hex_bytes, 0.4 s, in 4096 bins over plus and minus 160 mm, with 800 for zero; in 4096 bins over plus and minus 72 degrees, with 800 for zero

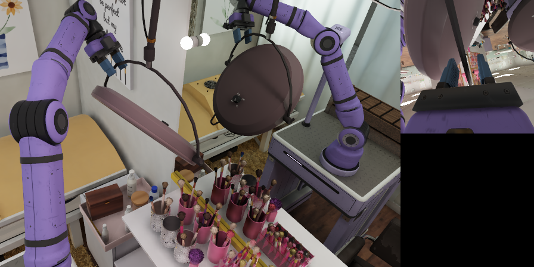R -207 541 980, 61 73 -31, 54 -10 83, 40. Camera 2050, 8 62 78, 99 -12 0

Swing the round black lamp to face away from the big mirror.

80A8227687DC80E7FA2BA
